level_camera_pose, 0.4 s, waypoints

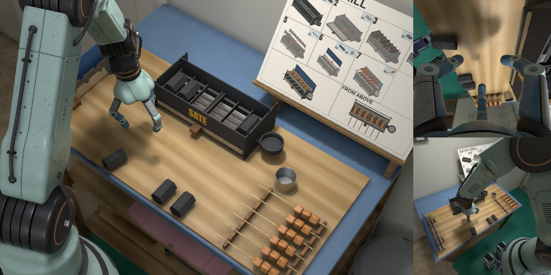R -148 1116 898, 15 99 -8, 96 -13 23, 76, tips 0 -46 147, 40 23 146, -39 22 146. Base. Camera 1242, 0 80 60, 100 0 0
R463779474515599492596487523076t500500500i500500500m500500500 B500500500

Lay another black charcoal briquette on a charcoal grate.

R447791458512599493598489515076m499501500
